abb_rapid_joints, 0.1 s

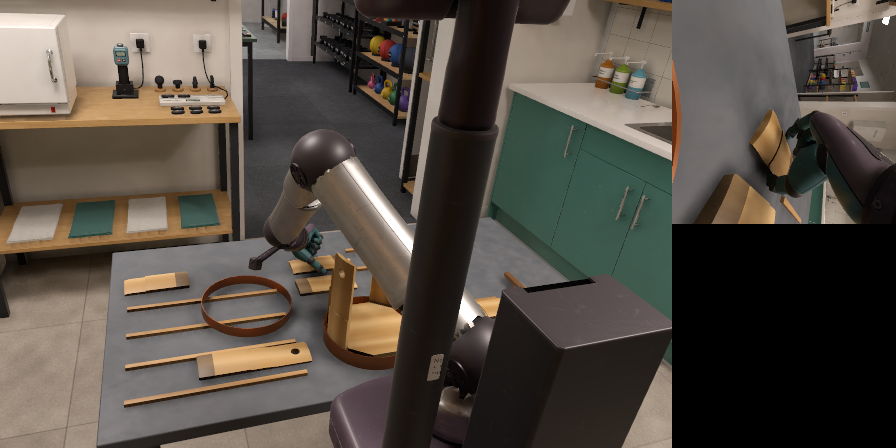R joints -31 56 -21 84 -66 32 63, 670 35 13, 1 -65 -76, 100 2 0, 36, tips 15 11 124, 15 81 125, 6 44 72, -10 40 64, -21 39 58. Torso joints 669. Base. Camera -414 386 729, 83 -30 -47, -30 -95 7
MoveAbsJ [-31.2,55.9,-20.7,84.1,-65.6,31.6,63.0], vmax, fine, tool0;
g_MoveTo 35.8;
Set_thumb [15.1,11.3,124.2];
Set_index [15.1,80.7,125.3];
Set_middle [6.4,43.6,72.3];
Set_ring [-9.6,40.0,64.0];
Set_little [-21.0,38.7,58.1];
Set_torso [669.5];
Set_base [0.0,0.0,0.0];

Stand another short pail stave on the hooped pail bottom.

g_MoveTo 20.8;
Set_thumb [15.9,22.9,123.4];
Set_index [16.1,67.8,124.3];
Set_middle [6.4,43.5,69.4];
Set_ring [-9.6,40.0,61.1];
Set_little [-19.9,39.2,55.4];
Set_base [0.1,-0.2,0.0];
